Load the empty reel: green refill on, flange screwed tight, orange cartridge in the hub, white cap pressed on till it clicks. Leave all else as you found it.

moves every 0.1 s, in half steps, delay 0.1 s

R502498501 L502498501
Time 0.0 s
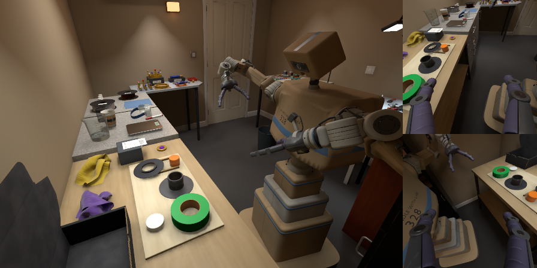C526 R540572492512554417403523501126t500426646i500574647e574545593 L556586397449555566580503560126t500575646i500426647e629577325

Lt500502499i500498499
Lt500510494i500490495
Lt500519488i500480489
Lt500523483i500476484
Lt500518485i500481486
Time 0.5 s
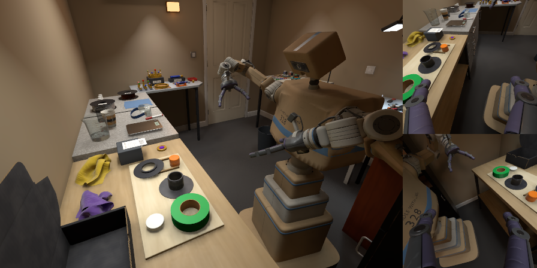C526 R540572492512554417403523501126t500426646i500574647e574545593 L556586397449555566580503560126t500589637i500412640e629577325

Lt500509491
Lt500502497i500495496
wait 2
Rt500498499i500503499
Rt500490494i500510495
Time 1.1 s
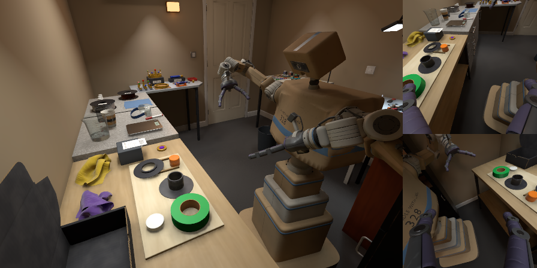C526 R540572492512554417403523501126t500426646i500574647e574545593 L555586397449555566580503560126t500600627i500398628e629577325

Rt500481488i500520489
Rt500478483i500524484
Rt500483486i500519486
hold
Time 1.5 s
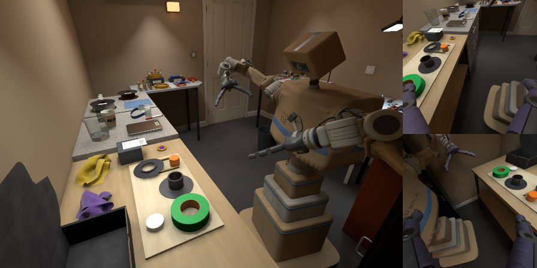C526 R540572492512554417403523501126t500407635i500591637e574545593 L556586397449555566580503560126t500600627i500398628e629577325

hold
hold
hold
R502492499 L502492499
R502482499e487502499 L502482499e496486501
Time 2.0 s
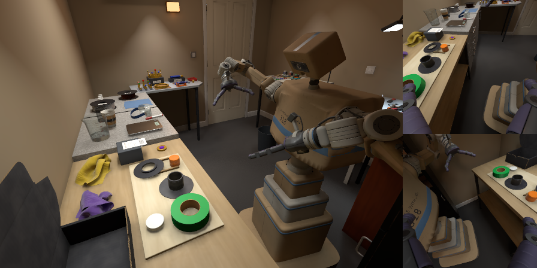C526 R540572492512554417403523501126t500399626i500601630e574545593 L556586397449555566580503560126t500600627i500398628e629577325

R502468501e484496501 L504468501e498472501
R503454503e483486499 L504452501e494462502
R504448501e484478496 L502448501e488462503
R502452499e486474496 L502452501e490462503
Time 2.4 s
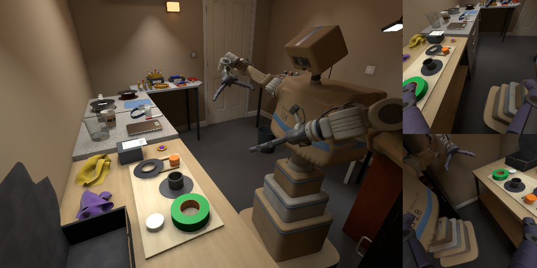C526 R540564492512554417403523501126t500399626i500601630e572543593 L556578397449555566580503560126t500600627i500398628e629572325

R502458499e489472497 L502458501e496462501
R502460501e491472496 L502462501e499464502
R502458501e491470496 L502458499e499462502
R502454499e491466496 L502454499e502454501
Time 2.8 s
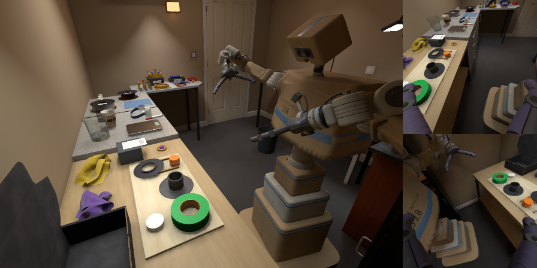C526 R540555492512554417403523501126t500399626i500601630e570538592 L556570397449555566580503560126t500600627i500398628e628563325

R502456499e491468496 L502456501e508448500
R502458501e491470496 L502458501e512444499
R502454501e490468495 L502454501e516438497
R502460499e490472495 L502460499e516444497
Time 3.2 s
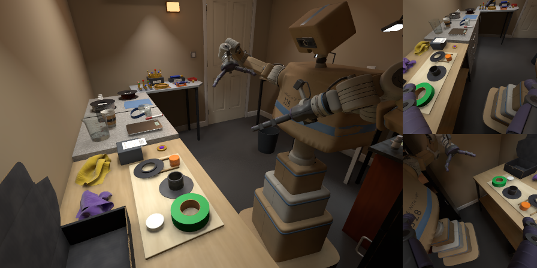C526 R540548492512554417403523501126t500399626i500601630e568531592 L556562397449555566580503560126t500600627i500398628e630552325

R502466499e488480493 L502466499e512452499
R502474501e486486496 L502474499e512458499
R504498501e499498498 L504500501
hold
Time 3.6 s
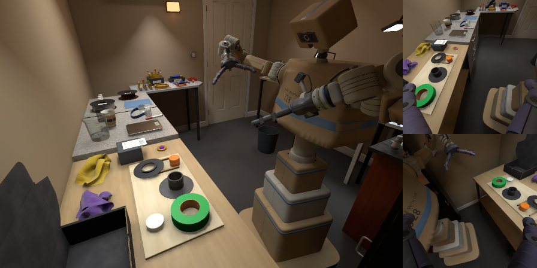C526 R540545492513554417403524501126t500399626i500601630e566530591 L555557397449555566580503560126t500600627i500398628e632545325

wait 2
R504496499
hold
B503500503
B509500508
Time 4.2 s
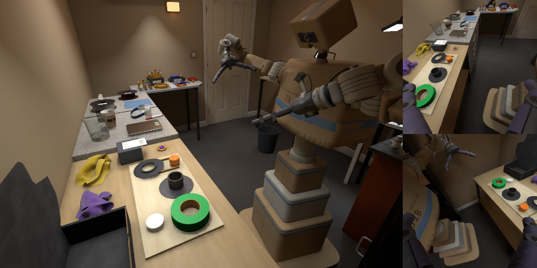C526 R540543492512554417403523501126t500399626i500601630e567527591 L555557397449555566580503560126t500600627i500398628e632545325

B517499514
B525499520
B531499526
B536499531
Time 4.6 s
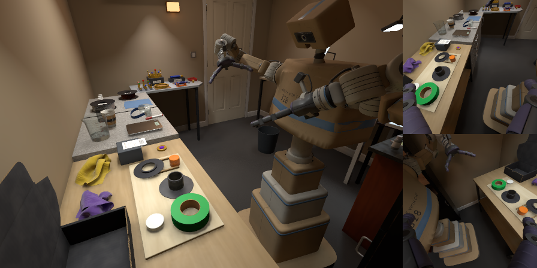C526 R533542487515554417403523497126t500399626i500601630e556527587 L552556393446555564578503563126t500600627i500398628e631545324

B541499535
L504496501 B544499537
B546499539
B548499540
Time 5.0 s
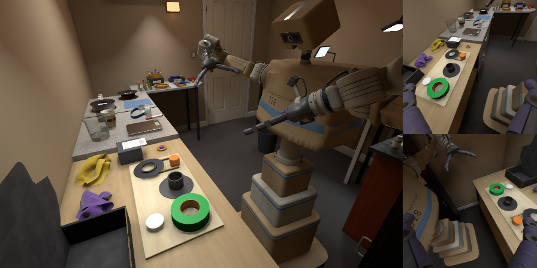C526 R515543474523554419404523488126t500399626i500601630e528527576 L543557383440555559571503570126t500600627i500398628e629545321

B547499539
B545499538
B542499536
B538499533
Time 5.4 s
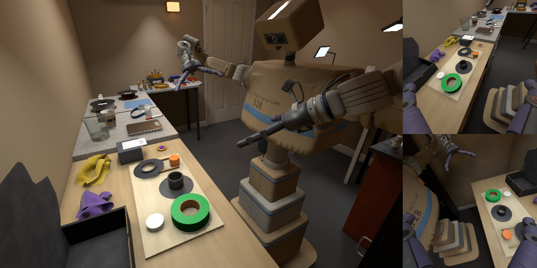C526 R495543457533554423406523476126t500399626i500601630e497527559 L534557369434555551563503578126t500600627i500398628e627545318

B534499529
B527499523
B521499517
B514499511
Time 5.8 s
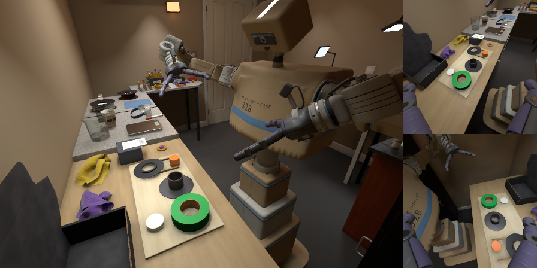C526 R483543442539554426408523468126t500399626i500601630e476527545 L529557358430555545556503583126t500600627i500398628e625545316

B506499505
hold
hold
hold
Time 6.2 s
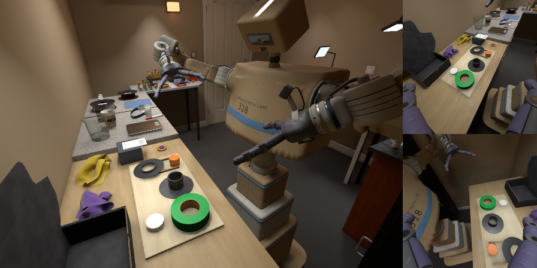C526 R480542439541554426409523466126t500399626i500601630e470527542 L528556356429555544554503584126t500600627i500398628e625545315

hold
hold
hold
hold
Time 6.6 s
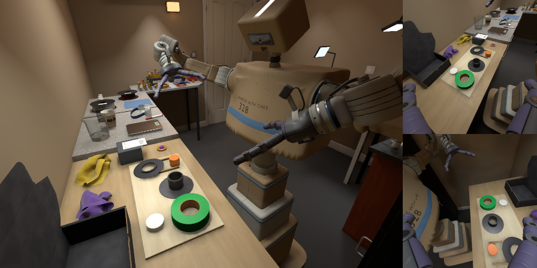C526 R480542439541554426409523467126t500399626i500601630e470527541 L528556355429555544554503584126t500600627i500398628e625545315

R499506502504502501500t500505504i500494503 L502498501530476481500
R494518500511506503500t500512510i500487508 L502498501560454462500
R487536499518510503500t500512510i500487508 L501498502574442454500
R483550499524514505500t500512509i500489507 L502498501576442453500
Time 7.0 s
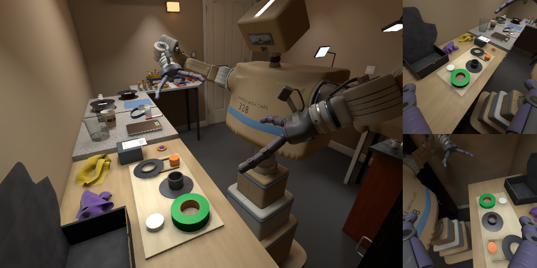C526 R479544439539557428408524469126t500404631i500594633e470527540 L528556356429555544539479590126t500600627i500398628e625545315

R479558498529516506500t500507504i500488506 L502498501574442454500
R477562498533518507500t500503502i500497502 L502496501575440451500
R477562498533518507500t500508504i500488506 L502496501574442452500
R479562498531518508500t500520508i500469509 L502498501574444454500
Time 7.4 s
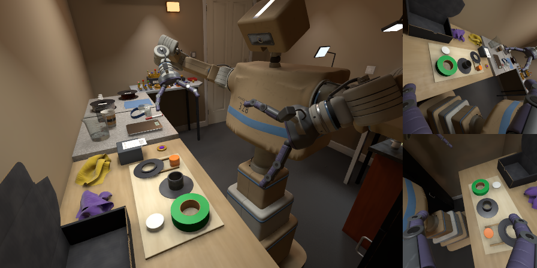C526 R474557438529572437404525484126t500415639i500582641e468524535 L528557356429555544486428568126t500600627i500398628e624545315

R478564496531518508500t500501501i500497502 L502498501576442453500
R476564496533518507500t500494498i500511496 L503498503576440453500
R477564498533518507500t500488495i500520493e491476438 L501498504574442452500
R477564498533518507500i500511495e494470437 L501498502575442451500
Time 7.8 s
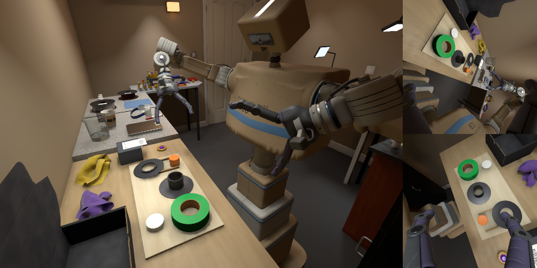C526 R469571438518586452402522502126t500421643i500573645e465521524 L528557356429555544443418509126t500600627i500398628e624546315

R476564496531518508500e497472432 L502496501575442451500
R476564496532518510500e499476423 L502496501576440453500
R476564496532518510500e500484419 L503498503574442454500
R476564496531518508500e502490412 L503498503575442451500
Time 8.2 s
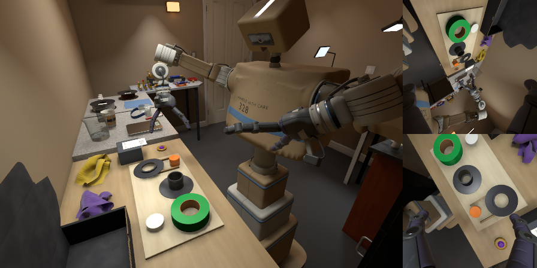C526 R463586437509596472403514519126t500415640i500584641e464515511 L528556355429555544431454444126t500600627i500398628e624546315

R477562498531518506500e506496411 L501498502575442451500
R479556498529516506500e507504415 L501496502575440451500
R483544499521512507500 L501496504576440453500
R490528501514508504500 L502496506574442454500
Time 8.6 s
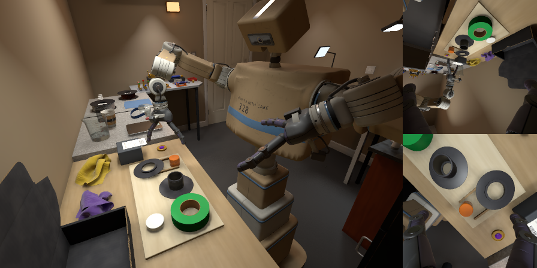C526 R458599436502600494406504533126t500415640i500584641e465514493 L528557355429555544458517411126t500600627i500398628e623546315

R497512503 L502498506574444454500
L501496504574442454500
L501496502574444454500
L501498504575442451500e498496499
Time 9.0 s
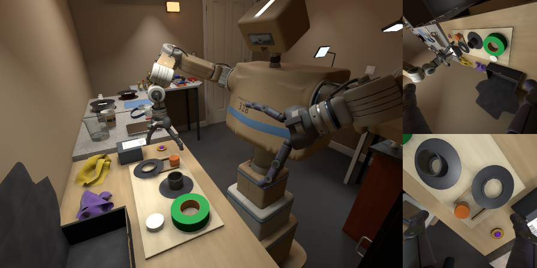C526 R456603436501600500407500536126t500415640i500584641e466516487 L528557355429555544509569428126t500600627i500398628e623547315

L501498504575442451500
L501496504574442454500
L501498502574442454500
L501498502574442454500
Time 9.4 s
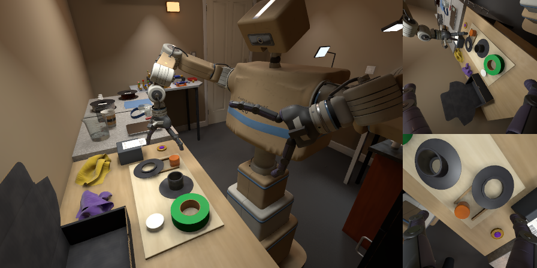C526 R456603436500600500407500536126t500415640i500584641e466516487 L528556355429555544551583478126t500600627i500398628e624546315

L501496504574442454500
L501500504570444455500t500494506i500507504
L495512506547462468500t500488511i500514509
L486526508520482484500t500488510i500513508
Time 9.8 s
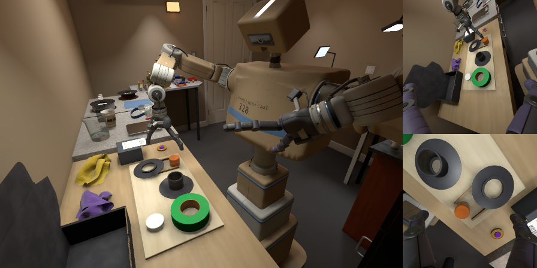C526 R456603436500600500407500536126t500415640i500584641e466516487 L528557355429555543570551551126t500599628i500399630e623547315

L470552511511486488500t500487510i500512508
L458572512511484487500t500494504i500506504
L452586514512480482500t500494504i500505504
L449592517512478482500i500505503
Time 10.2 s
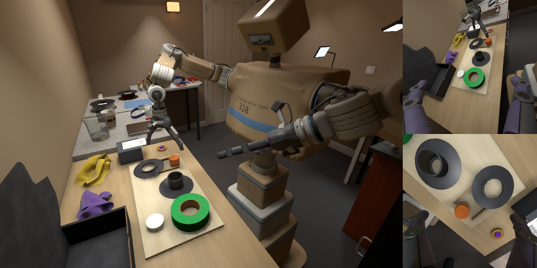C526 R456603436500600500407500536126t500415640i500584641e466516487 L522567357430557542567535565126t500584641i500414639e617551314

L449594517512478482500t500499500i500501501
L450592514512478482500t500493503i500512505
L448596515511478480500t500501499i500501500
L448594515511478480500t500494503i500511505
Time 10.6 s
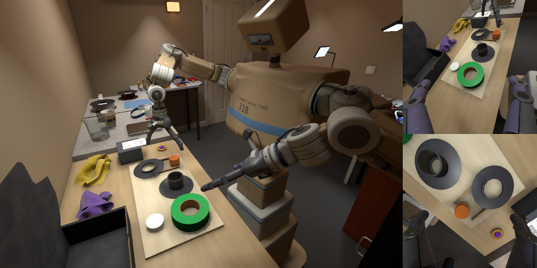C526 R456603436500600500407500536126t500415640i500584641e466516487 L511587359432563537560519578126t500580642i500419642e605561314

L448592515512478482500t500503499i500496499
L454584513510480485500t500495502i500508503
L465562510507484488500t500503498i500495498
L477540507505488490500t500503499
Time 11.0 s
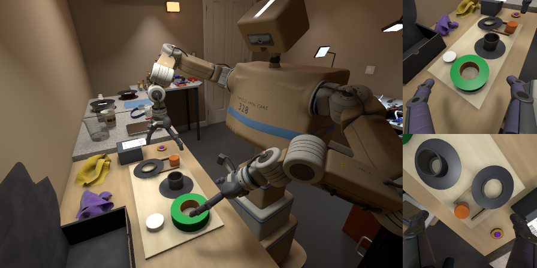C526 R456603436500600500407500536126t500415640i500584641e466516487 L500607361435569533549504587126t500578644i500423645e593572319

L489518505
L499504502i500498499
hold
hold
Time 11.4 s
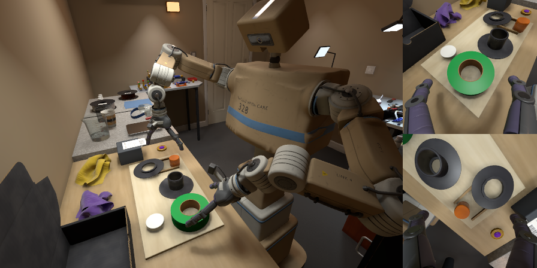C526 R456603436500600500407500536126t500415640i500584641e466516488 L497613362437571532545500589126t500581642i500420643e590574321

hold
R501498502501500502500
hold
L501494504
hold
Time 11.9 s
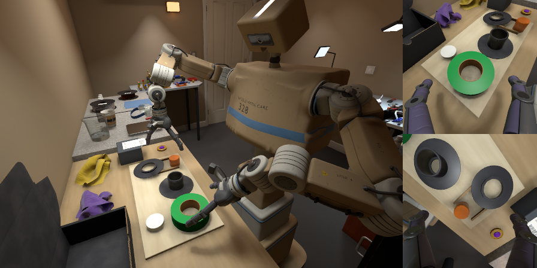C526 R456603436500600500407500536126t500415640i500584641e466516487 L497613362437571532545500589126t500581642i500420643e590574321

hold
hold
R502498501500538500500e501500496 L495506506
R501500502500570500500e501498496 L486516510
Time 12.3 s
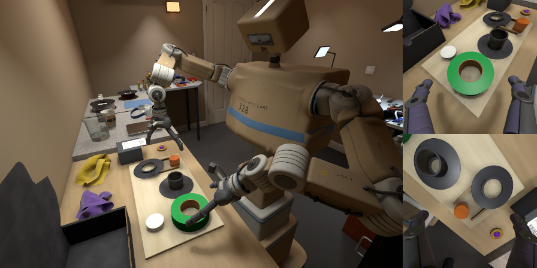C526 R456603436500600500407500536126t500415640i500584641e466516487 L497612362437571532545500589126t500581642i500420643e590574321

R494504502499560498500 L473528516
R484512501501534498500 L468536520
R468524497503522497500 L469536521
R455532494503526495500 L472532518
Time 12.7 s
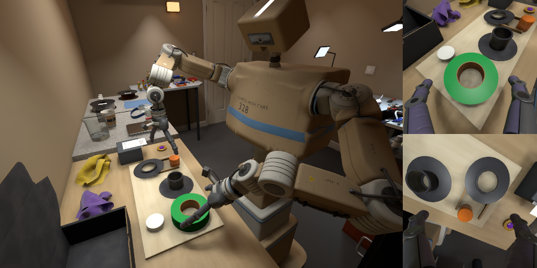C526 R454605436501600501427500568126t500415640i500584640e466517486 L492618365437571532545500589126t500581642i500420643e586577324

R446538495503532495500 L481520512
R444540495505534494500 L490510507t500491504i500505503
R446542493505534494500
R450538494503530497500 L501500502500502500500t500494503i500505503
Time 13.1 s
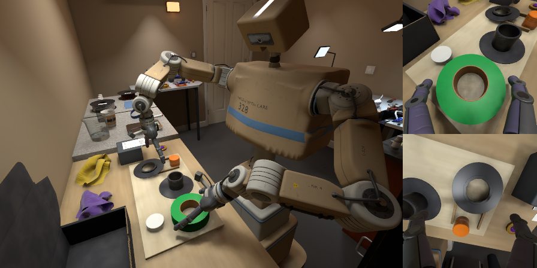C526 R443613435506600503444501583126t500415640i500584640e465525478 L487623367437571532545500589126t500579643i500421643e582580327

R462528497502524499500 Li500505502
R477516498502516499500 Li500505501
R490506501 Lt500498500i500505501
Lt500497500i500505500
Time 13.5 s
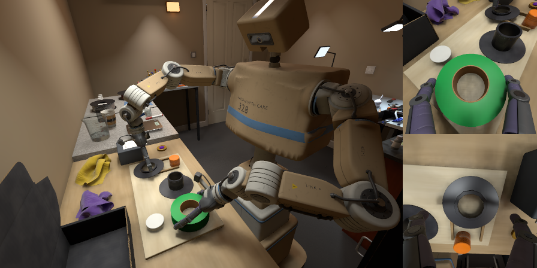C526 R435619433510599504459500591126t500415640i500584640e469534467 L487624367437571532546500589126t500574646i500427647e582581327

R503498503 Li500504500
Lt500497501i500504501
Lt500490503i500515504
Lt500482505i500526505
Lt500480505i500529505
Lt500479504i500530504
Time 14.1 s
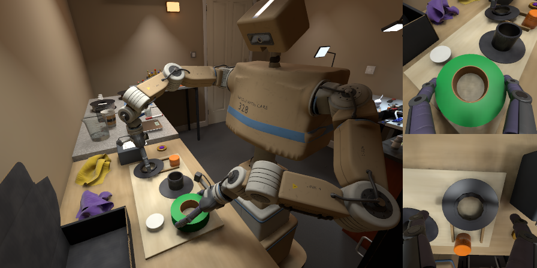C526 R434620433509599504460500591126t500415640i500584640e469535466 L487624367437571532546500589121t500570647i500433647e582581327

R506496505
R508494506
hold
R506498507
R504498505
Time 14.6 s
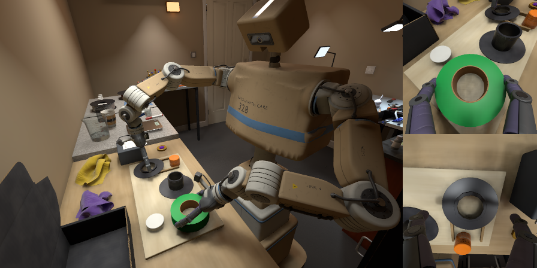C526 R435619433509599504460500591126t500415640i500584640e469534467 L487624367437571532546500589121t500570647i500432647e582580327

hold
L503496503
L501486504
L500474506500502500500
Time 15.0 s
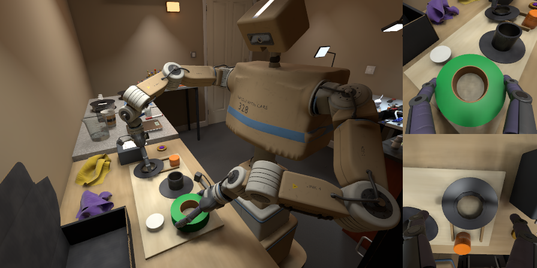C526 R435619433509599504460500592126t500415640i500584640e469534467 L487624367437571532546500589121t500570647i500432647e582580327

L497452511499504502500
L494434516501506502500
L491430526500508500500
L487434535500508500500
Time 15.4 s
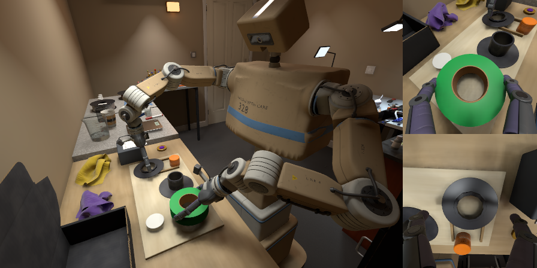C526 R435619433509599504460500591126t500415640i500584640e469534467 L486616369438571534548500588121t500570647i500432647e579577326

L478454554500508500500e446472515
L471476573500508500500
L465490587500508500500
L463498590500506500500
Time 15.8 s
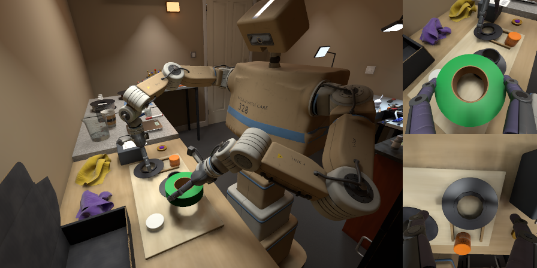C526 R435619433509599504460500592126t500415640i500584640e469534467 L482607377440571537552500585121t500570647i500432647e568572329

L464500592500508500500
L467500587500508500500
L476498567
L486498544501502502500
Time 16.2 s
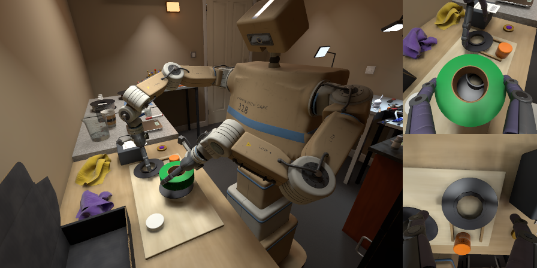C526 R434619433509599504460500591126t500415640i500584640e469534467 L473608398443571541557500582121t500570647i500432647e556572340

L493496521
hold
hold
hold
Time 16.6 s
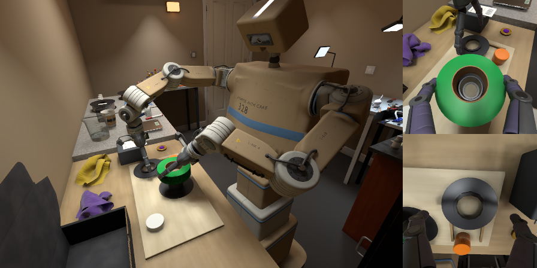C526 R434619433509599504460500591126t500415640i500584640e469534467 L470608404443571541558500581121t500570647i500432647e552572344

hold
hold
L504496501
L506496498
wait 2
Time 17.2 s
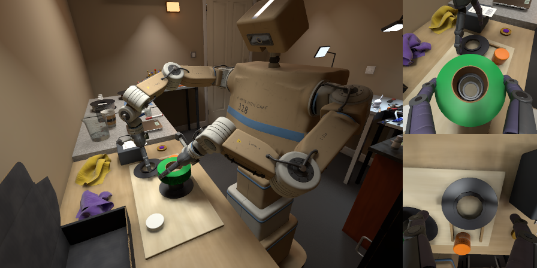C526 R434619433509599504460500591126t500415640i500584640e469534467 L471608404442571541558500581121t500570647i500432647e553572344

hold
R507510504 L502500501498500499500
R509526504 L502502501
R509540504 L502506501498500499500
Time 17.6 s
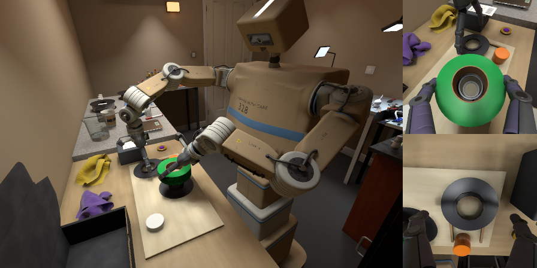C526 R435621434509599504460500591126t500415640i500584640e468534467 L471609404443571541558500581121t500570647i500432647e552572344

R509544504500498500500 L502512501
R509532504 L502518501
R507518504t500505503i500495503 L504522501
L504530501
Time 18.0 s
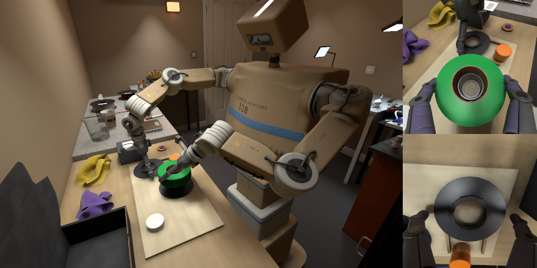C526 R436629434509599505459500591126t500415640i500584641e468539467 L471613404443572540558500581121t500570647i500432647e553573345

Rt500505503 L504536499
R504496501t500503502i500496503 L502534499e509514502
Ri500496503 L502528499e506510500
Rt500503502i500495503 L504520499
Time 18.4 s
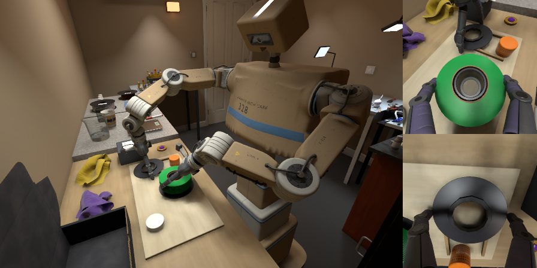C526 R436630434509599504459500591126t500421643i500579644e468540467 L471619404443572540558500581121t500570647i500432647e555578345

Rt500503502i500493502 L504514501t500485503i500524504
Rt500505502i500492501 Lt500495501i500508502
Rt500502500i500497501 L502498501t500501500i500499500
Rt500508503i500488505 Lt500503500i500497500
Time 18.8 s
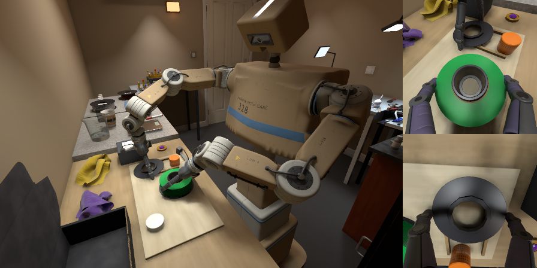C526 R436630434509599504459500591126t500422644i500575645e468540467 L471623404443572540558500581122t500570646i500432647e556579346

Rt500516505i500476507 Lt500504500i500495500
Rt500521506i500467507 Lt500507498i500492498
Ri500468507
Rt500523507i500465506 Lt500503498i500496498
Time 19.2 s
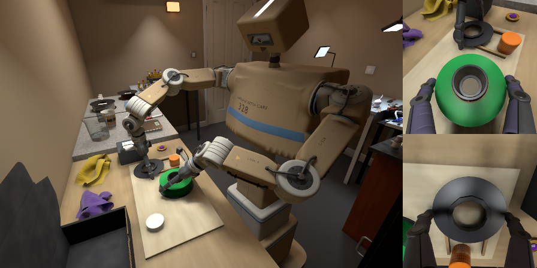C526 R436630434509599505459500591126t500424645i500574646e468540467 L471623404443572540558500581126t500577645i500425646e555579346

hold
hold
hold
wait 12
R507492502498494501500t500526507i500462506 L508500498507498510500
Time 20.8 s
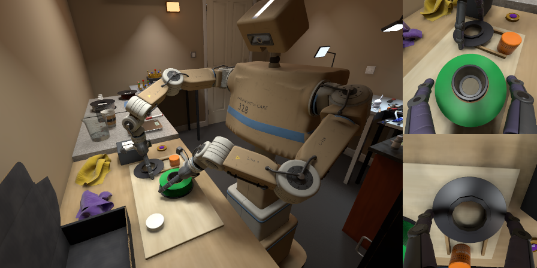C526 R436629434509599504459500591126t500424645i500574646e468540467 L471623404443572540558500581126t500579644i500422645e555579346

R510482499499488502500t500528507i500459506 L513502494512494521500
R513464496499478502500i500458506 L519508493516492527500
R517450493499468502500i500458505 L521510492518492526500
R520444490498462501500 L519514493518492526500
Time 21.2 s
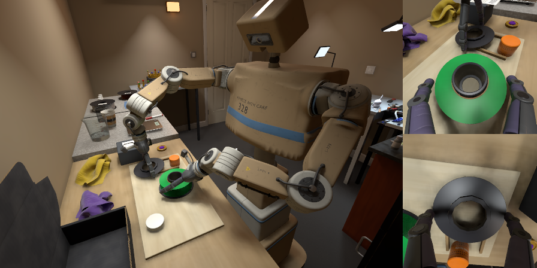C526 R436626433508600504451500587126t500424645i500574646e467536469 L472624403434562543555501583126t500579644i500422645e565587343

R523448487496462501500 L515518494516492527500t500493502i500507502
R531458479496460501500 L513520496516490527500t500490502i500513502
R542474471497460503500 L510518499516490527500
R555486459499460502500 L508514500516492527500t500495500i500506500
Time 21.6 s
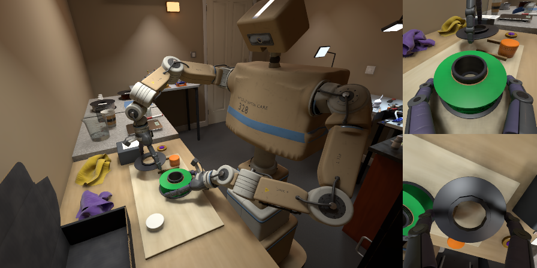C526 R441616430506600504429501570126t500424645i500573646e468527470 L475627402422544545550501586126t500573645i500429646e579597343

R560496454498460501500 L506510500515492525500t500498500i500499500e533526520
R563500451496460501500 L504504501509494516500t500493503i500514503e517514514
R563502451496460501500 L502500501t500484505i500529504
R561500451496462501500 L501498502t500476505i500539502
